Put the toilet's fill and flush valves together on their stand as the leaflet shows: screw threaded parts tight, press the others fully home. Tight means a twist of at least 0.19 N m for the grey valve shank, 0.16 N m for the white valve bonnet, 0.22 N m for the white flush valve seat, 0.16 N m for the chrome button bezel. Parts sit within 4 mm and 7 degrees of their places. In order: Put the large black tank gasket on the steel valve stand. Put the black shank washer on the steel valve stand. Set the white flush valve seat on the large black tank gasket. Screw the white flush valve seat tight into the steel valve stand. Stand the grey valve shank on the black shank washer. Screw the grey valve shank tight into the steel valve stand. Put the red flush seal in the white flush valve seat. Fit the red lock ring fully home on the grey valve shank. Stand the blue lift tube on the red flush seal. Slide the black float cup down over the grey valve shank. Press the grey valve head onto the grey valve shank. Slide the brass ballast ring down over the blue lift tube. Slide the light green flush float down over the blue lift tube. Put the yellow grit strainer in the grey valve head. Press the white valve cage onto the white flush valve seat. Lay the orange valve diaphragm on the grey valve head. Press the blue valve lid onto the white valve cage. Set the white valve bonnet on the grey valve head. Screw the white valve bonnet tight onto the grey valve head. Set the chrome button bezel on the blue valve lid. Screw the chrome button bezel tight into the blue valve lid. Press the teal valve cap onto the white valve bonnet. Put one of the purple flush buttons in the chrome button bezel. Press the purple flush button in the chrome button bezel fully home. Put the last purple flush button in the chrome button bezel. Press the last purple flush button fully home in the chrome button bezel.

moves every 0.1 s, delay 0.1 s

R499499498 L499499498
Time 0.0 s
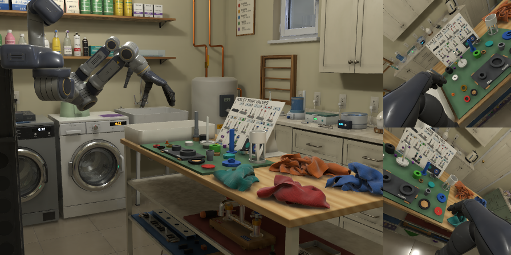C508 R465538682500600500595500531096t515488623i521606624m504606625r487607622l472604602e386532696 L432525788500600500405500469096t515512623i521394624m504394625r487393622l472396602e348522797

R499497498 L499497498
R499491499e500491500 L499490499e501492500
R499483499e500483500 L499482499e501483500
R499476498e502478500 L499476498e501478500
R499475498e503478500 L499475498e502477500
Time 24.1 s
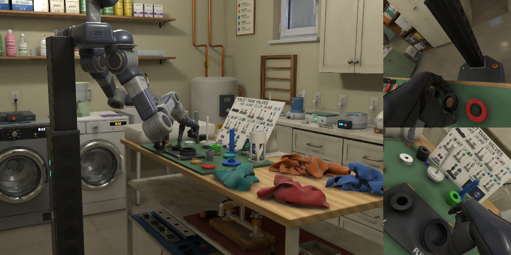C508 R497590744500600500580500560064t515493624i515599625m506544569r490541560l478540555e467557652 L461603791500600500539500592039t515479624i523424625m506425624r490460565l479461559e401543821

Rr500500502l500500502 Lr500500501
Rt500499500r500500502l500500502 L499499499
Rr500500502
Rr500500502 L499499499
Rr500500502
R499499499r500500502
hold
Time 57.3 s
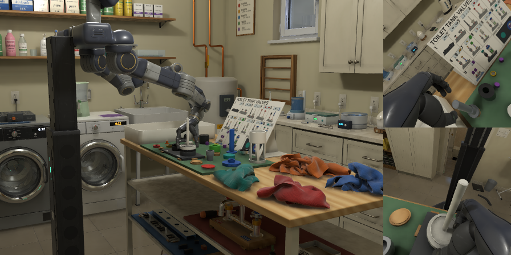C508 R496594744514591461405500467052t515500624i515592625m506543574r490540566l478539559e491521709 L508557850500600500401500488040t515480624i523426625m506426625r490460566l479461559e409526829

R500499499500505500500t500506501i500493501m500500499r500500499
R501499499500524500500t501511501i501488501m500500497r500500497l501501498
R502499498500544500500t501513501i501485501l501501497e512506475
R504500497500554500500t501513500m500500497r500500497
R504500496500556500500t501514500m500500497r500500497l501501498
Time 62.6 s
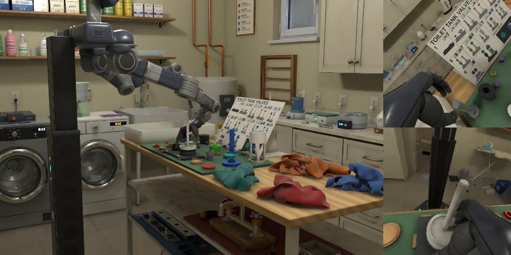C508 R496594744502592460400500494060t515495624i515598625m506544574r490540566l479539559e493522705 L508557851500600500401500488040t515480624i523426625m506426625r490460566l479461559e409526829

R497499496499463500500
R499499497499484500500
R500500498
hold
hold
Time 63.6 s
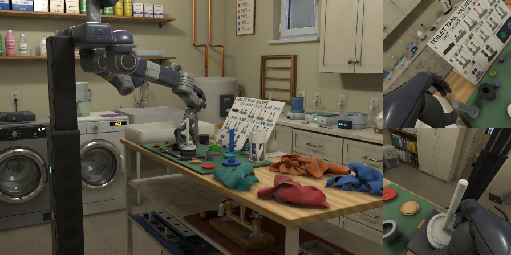C508 R495594744523591466417499444053t515500624i515593625m506544574r490540566l479539559e490519712 L508557851500600500401500488040t515480624i523426625m506426625r490460566l479461559e409526829

R500499498500501500500t500503500i500497500
R500500499500505499500t500508501i500492501m500500499r500500499l500501499
R501500499500523499500t501512501i501487501m500500497r500500497l500500498
R502499499500542500500t501514501i500485501l501500497
R504500499500552501500t502514500m500500497r500500497l501500497e509507476
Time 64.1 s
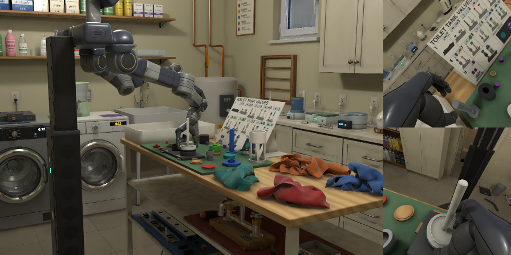C508 R495594744515591462406500465050t514502624i516591625m506544572r490540564l479539558e491520710 L508557851500600500401500488040t515480624i523426625m506426625r490460566l479461559e409526829

R504500498501554500500m500500497r500500497e517507463
R504500497501554499500m500500497l500500498e517512446
R503500496501553500500m500500497r500500497l500500498e513515436
R502500495500553500500e505517430
R502500495500554500500m500500497r500501497l500501498e496519426
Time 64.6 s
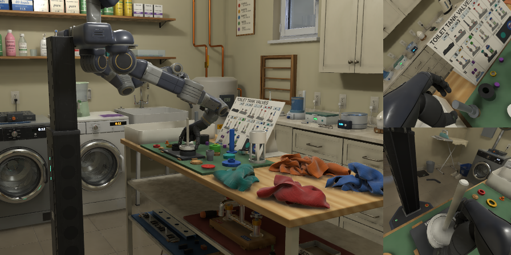C508 R496594744475591467420500560050t515502624i515591626m506544568r491540560l479539554e498526687 L508557850500600500401500488040t515480624i523426625m506426625r490460566l479461559e409526829

R501501494500554499500e485520425
R500501494500554499500m500500497l500501498e477518429
R499501494500553499500m500501497r499501498e471515436
R498501494500551499500e470510445
R498500495500544499500e475505459
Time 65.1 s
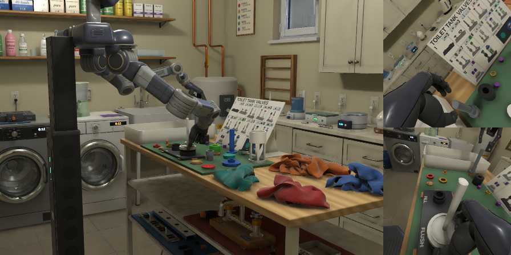C508 R497594743459591503508501600050t515503624i515592626m506544564r490541557l479540552e489535648 L508557850500600500401500488040t515480624i523426625m506426625r490460566l479461559e409526829

R497500496500537500500r500502499l500501499e481502472
R496501496500534500500e479508481
R496501497500533500500e469523489
R495500497500532500500
R495500498499532500500
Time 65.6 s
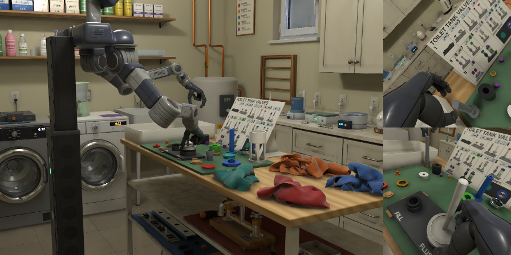C508 R496594743470591529569500572050t515503624i515592626m506545563r490543556l478541551e475541633 L508557850500600500401500488040t515480624i523426625m506426625r490460566l479461559e410526829

R495501498499535500500
R495501498499539500500
R495500499499540500500
R497499499499527500500
R498500499499511500500
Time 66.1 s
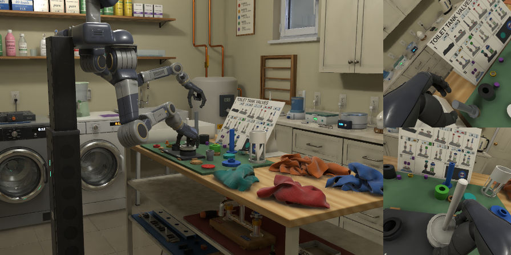C508 R496594743495591541599500513050t515503624i515592625m506545563r490543556l478541551e444563644 L508557850500600500401500488040t515480624i523426625m506426625r490460566l479461559e410526829

R499500499
hold
Rt502510501i501488500
Rt500504500i500496500
Rt500499500i500501500
Rt500498500i500502500
Rt500497500i500503500
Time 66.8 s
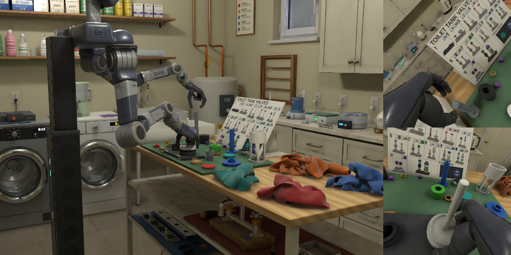C508 R496594743496591540600500509053t515501624i515593625m506545563r490543556l478541551e442565647 L508557850500600500401500488040t515480624i523426625m506426625r490460566l479461559e410526829

Rt500496500i500504500
Rt500496500i500505500m500499505r500499502l500499503
Ri500502500m500500506r500498506
Rm500500506r500498504l501498506
Rm500500506r500498507l501499503
R499500499500498500500m500499505
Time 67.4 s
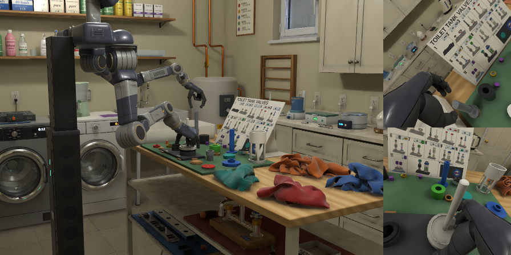C508 R496594743496591540600500509060t515496624i515597625m506544569r490541560l479539555e442565647 L508557850500600500401500488040t515480624i523426625m506426625r490460566l479461559e410526829

R500501499500483500500r500499505l500500502
R501501499500467501500m500500502r500500502e539478471
R503500499500460500500
R503498500501461500500l500500502
R503497500501463500500e561454485
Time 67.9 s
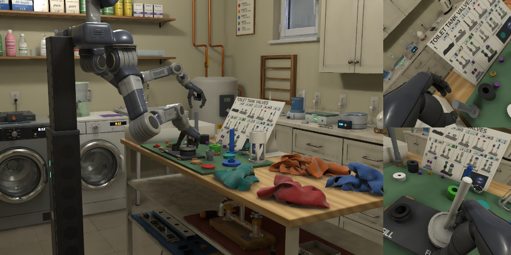C508 R496595743478592533584501554060t515496624i515597625m506544574r490540566l478539558e456556638 L508557850500600500401500488040t515480624i523426625m506426625r490460566l479461559e410526829

R502497501501464500500e550461498
R502498502501465500500
R501498503501466500500
R501498503501463500500
R500499503500456501500
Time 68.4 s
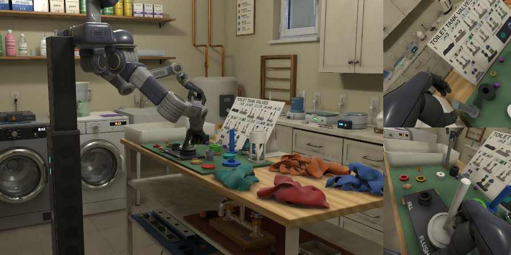C508 R496595743462592513533501594060t515496624i515597625m506544574r490540566l478539559e482537637 L508557850500600500401500488040t515480624i523426625m506426625r490460566l479461559e410526829

R500499503500451500500
R498498504501448500500
R497498504501446501500e525482571
R496498504501446501500e518478577
R496499503500446500500e507478579
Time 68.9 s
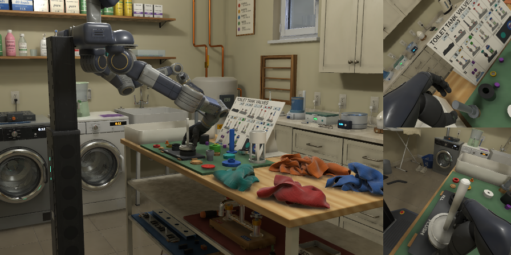C508 R496594744466591477443500582060t515496624i515597625m506544574r490540566l478539559e496532666 L508557850500600500401500488040t515480624i523426625m506426625r490460566l479461559e410526829

R495499501500446499500e498479577
R495499500500447499500e489483570
R496499500500447500500e481487561
R496499498500446500500e481491549
R495499497500446499500e485492534
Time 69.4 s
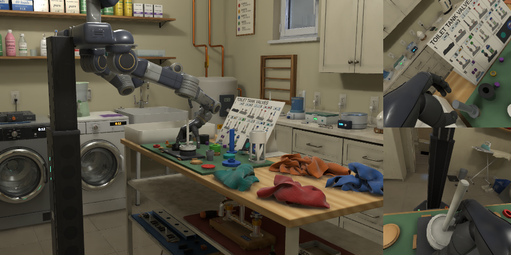C508 R496594744501592460400499496060t515496624i515597625m506544574r490540566l478539559e495522703 L508557851500600500401500488040t515480624i523426625m506426625r490460566l479461559e409526829

R496499497500453499500e490492521
R498500497500473500500e495495512
hold
hold
hold
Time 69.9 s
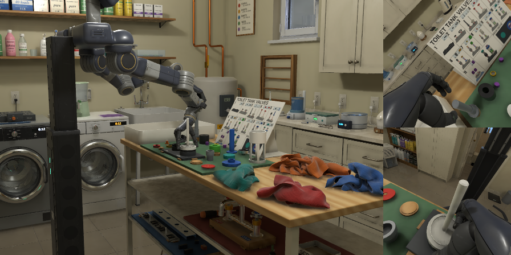C508 R495594744522592466417500445060t515496624i515597625m506544574r490540566l478539559e491518712 L508557850500600500401500488040t515480624i523426625m506426625r490460566l479461559e409526829

hold
Rt500503500i500498500
Rt500506500i500495500
Rt500506500i500495500
R499499498500501500500t500506500i500495500
Rt500502500i500499500
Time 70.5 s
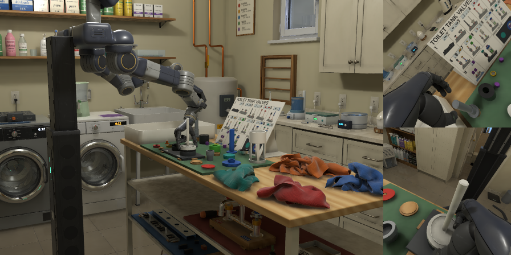C508 R495594744522591466416500445053t515500624i515593625m506544574r490540566l478539559e491518712 L508557851500600500401500488040t515480624i523426625m506426625r490460566l479461559e409526829

R500499498500504500500t500507501i500494501m500500499
R501500499500523500500t501512501i500489501m500500497r500500497l501500498
R502500499500543499500t502515501i501486501
R503500498500552500500m500500497r500500497l501501497
R504500497500554500500t502515500m500500497r500500497e516509460
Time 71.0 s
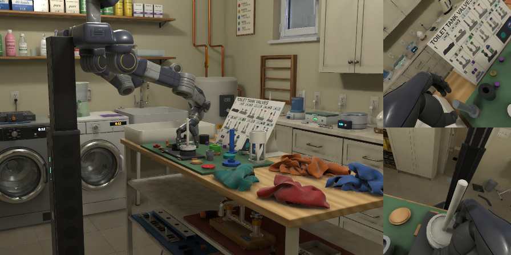C508 R495594744510591460403500476051t514501624i515591626m506544572r490540564l479539558e492521709 L508557851500600500401500488040t515480624i523426625m506426625r490460566l479461559e409526829

R504500496500554500500i500488500m500500497r500500497l501500498e517509447
R503500495500554500500m500500497r500500497l500500498e513512435
R502500495501554500500e506516427
R501500495501555500500t503513501i500486501m500500497r500500497l500500498e496518423
R501500494500555500500e486519424
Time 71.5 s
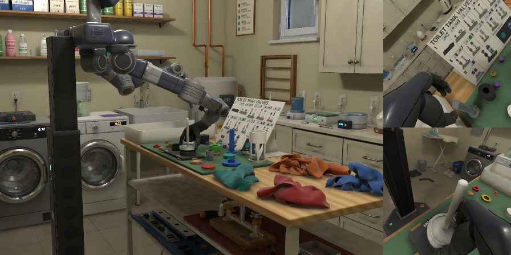C508 R496594744472591470427500569050t513503624i515592625m506544567r491540560l479540554e499527678 L508557850500600500401500488040t515480624i523426625m506426625r490460566l479461559e409526829

R500501494500554500500t504513501m500500497r500501498l500501498e478517429
R499501494500552499500e474512437
R498501495500550499500e474506447
R497501496500543500500t502512500m500501498r499501499l500501499e479500461
R497500497500535500500
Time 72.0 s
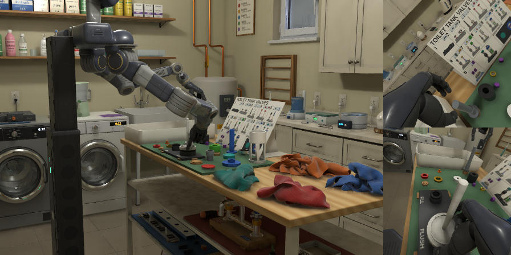C508 R497594743460592506517501599050t516503625i515593626m506544564r491541557l479541552e488534643 L508557850500600500401500488040t515480624i523426625m506426625r490460566l479461559e409526829

R496501497500531500500
R495501497500530500500t501512500r500502499
R495501498500530500500
R495501498500530500500
R496500498499531500500
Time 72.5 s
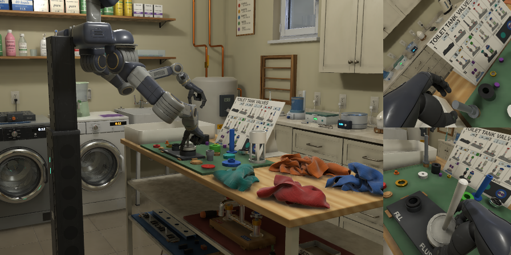C508 R496595743471591529570500571050t515503625i515593626m506545562r490543556l478542551e476540632 L508557850500600500401500488040t515480624i523426625m506426625r490460566l479461559e410525829

R495501499499535500500
R495501499499539500500
R496500499499537500500
R498500500499522500500
R499500500
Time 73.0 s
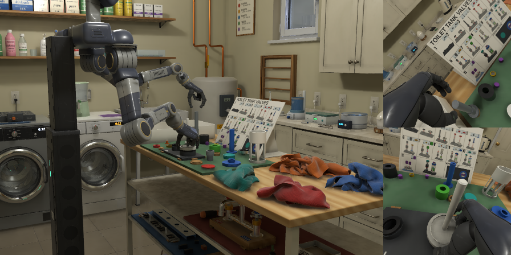C508 R496594743494591541599500514050t515503625i515592626m506545562r490543556l478542551e446563644 L508557850500600500401500488040t515480624i523426625m506426625r490460566l479461559e410525829

R499500499500501500500
hold
hold
Rt501509500i501491500
Rt500502500i500498500
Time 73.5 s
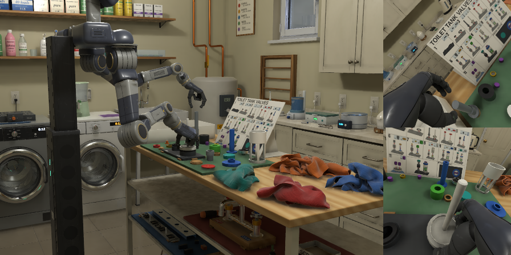C508 R496594743497591541600500508051t515502624i514592626m506545562r490543556l478542551e444564646 L508557850500600500401500488040t515480624i523426625m506426625r490460566l479461559e410525829

Rt500499500i500501500
Rt500498500i500502500
Rt500497500i500503500
Rt500497500i500503500
Rt500497500m500500501
Rt500497500m500499505r500499502l500500503
Rm500498507r500498506l500499504
Rm500499508r500498504l500499503
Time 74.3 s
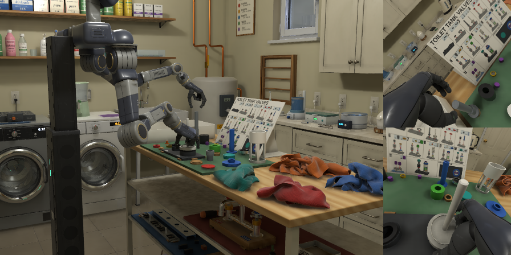C508 R496595743497591541600500508059t514497624i514597625m506545564r490543556l478542552e444564646 L508557850500600500401500488040t515480624i523426625m506426625r490460566l479461559e410525829

R499500499500495500500i501501500m500500506r500497504l501498505
R500501499499478500500t501500500m500500505r500498503
R502501499499463500500m500500503r500499503l500500502
R503499499501461500500r500500502l500500502
R503497500501465500500r500500502
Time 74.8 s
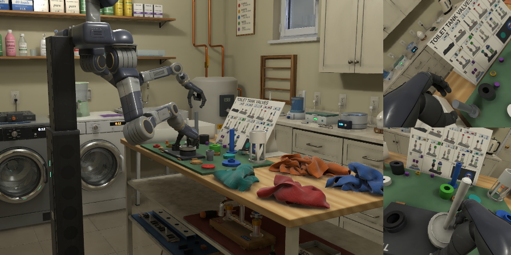C508 R495595743485592537593501537060t515496624i515598625m506543574r490539563l479540558e453558639 L508557850500600500401500488040t515480624i523426625m506426625r490460566l479461559e410525829

R502498501501468500500
R501498502501469501500r500501501e554452498
R501498501500470500500r500501501e539466507
R502498501500470500500
R501499502501468500500
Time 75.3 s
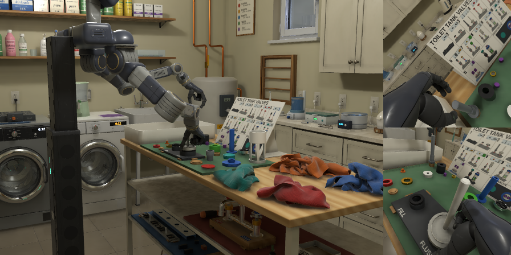C508 R496595743466592521555501583060t515496624i515598625m506543574r490540565l478539559e481535634 L508557850500600500401500488040t515480624i523426625m506426625r490460566l479461559e410526829

R500499502501462500500
R499499503501457501500
R498499504501453501500
R497499504501451500500e524490562
R497498503501465500500
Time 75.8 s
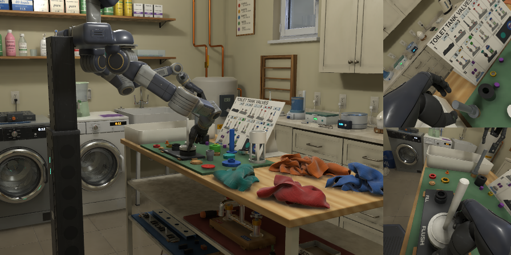C508 R496595743460591494485500599060t515496624i515598625m506543574r490540566l478539559e493533652 L508557850500600500401500488040t515480624i523426625m506426625r490460566l479461559e410526829

R499498501500486500500
hold
R499499497
Rt500504500i500497500
R500500499t500506500i500495500
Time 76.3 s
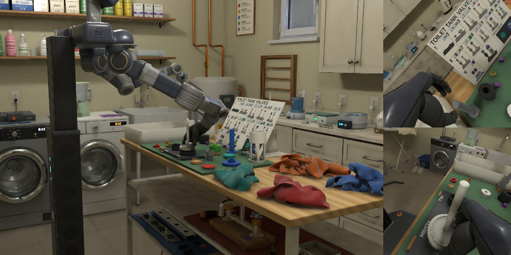C508 R496594744463591482455500590060t515496624i515598625m506543574r490540566l478539559e497530664 L508557850500600500401500488040t515480624i523426625m506426625r490460566l479461559e409526829

Rt500506500i500495500
Rt500506500i500495500
R499500499500501499500t500503500i499500500
Rt500506501i500495501
R499499498500502500500t500511501i500490501m500500497r500500498l501500498
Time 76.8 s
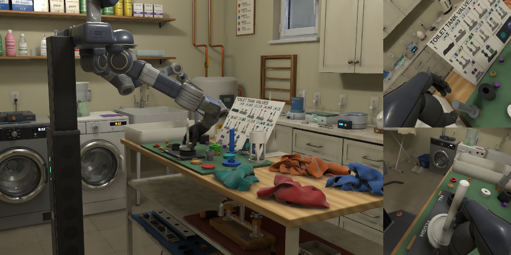C508 R496595744463591482456500590052t516501624i515593625m506543574r490540566l478539559e497530664 L508557850500600500401500488040t515480624i523426625m506426625r490460566l479461559e409526829

R500500497500520500500t500515501i501485501r500500497
R500501496500542500500m500500497l501500497e481511448
R500500494500548500500t501514500m500500497r500500497e477508444
R499500494500544500500m500500497r500500497l500500498e479503456
R499501496500540499500i499486500m500500497l500500498e483497465
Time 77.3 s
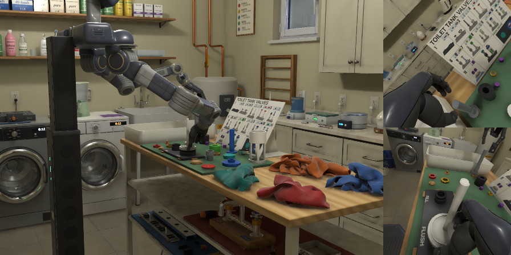C508 R496595743459591500503501600049t514504625i517593626m506543570r490540563l479540557e490533646 L508557850500600500401500488040t515480624i523426625m506426625r490460566l479461559e409526829

R499500497501536499500t505511500m500500497r500500497l500500498e487495474
R499500497501533500500
R498500497501531500500t509512501m500500497r500501497l500501498e475520487
R497500497501531500500t511513501i497486500m500500497l500501498
R497500497500534500500
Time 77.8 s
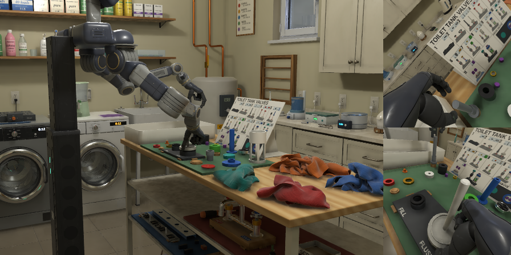C508 R496595743468591525562500579049t512504624i517592626m506543566r491540559l479540554e481535633 L508557851500600500401500488040t515480624i523426625m506426625r490460566l479461559e410525829

R498499496499537500500t506512500i497486500m500501498r499501499l500501498
R499499496499538500500
R502499495499528499500
Ri498486501r500501499
hold
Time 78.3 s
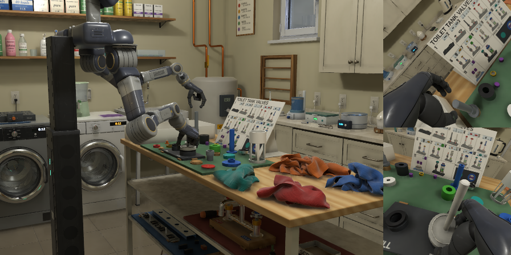C508 R496594743487591539595500531050t513504624i516593625m506544563r490541557l478541551e452559640 L508557851500600500401500488040t515480624i523426625m506426625r490460566l479461559e410526829

Rt508513501m500501500r500502499
Rt507512501i498489501 L499500499t500497500i500502500m500502500
R499500498500502500500t503505500i499496500m500500499r499500500 L499509499t500495500i500505500m500505500
Rt499500500i500501500m500499500r500499500 L499521499t500495500
R500499499t499498500i500502500 L499522498t500499500i500501500m500501500
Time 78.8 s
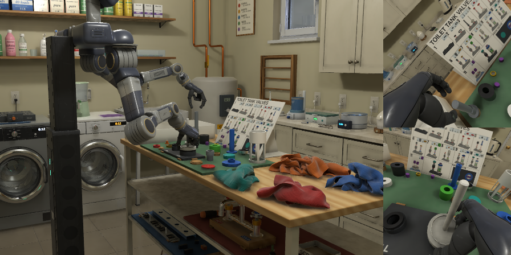C508 R496594743488591539595500530051t514503624i516593626m506545563r490543556l478541551e452559640 L508559850500600500401500488036t515478624i523428625m506428625r490460566l479461559e410526829

R500497499t500497500i500503500 L499515498t500496499i500501499m500502499r500499499
R499488499t500497500i500504500 L499506499t500499500i500501500m500502500r500499500
R498477499t501491500i500507499m500499504r500500503l500499503 Lt500498500m500502500
R498481500t501492500i499504500m500499507r500499503 Lt500495499i500503500m500502499r500500498l500499498
R499492500i499502500m500499507r500498507l501498506 Lt500501500i500501500m500500501r500500501l500499500
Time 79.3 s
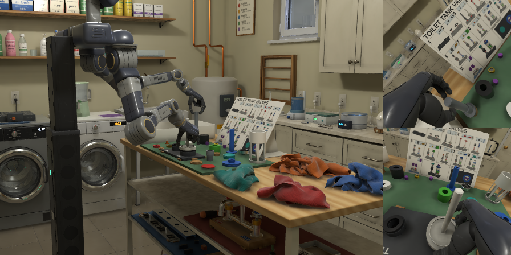C508 R496589742488591539596500528059t513497624i516599625m506544564r490542557l478541551e452560641 L508566850500600500401500488028t515474624i523431625m506432625r490459565l479461559e409530827

Rt501500500i499500500m500500506r500499505 Lt500501500m500500501l500500501
Rm500501505r500500504l500500503
Rr500500502l500500502 Lt500499501i500501501m500503500
Rr500500502l500500502 Lt500497500i500504500m500506499
Rm500500501r500500502 Lt500496500i500505500
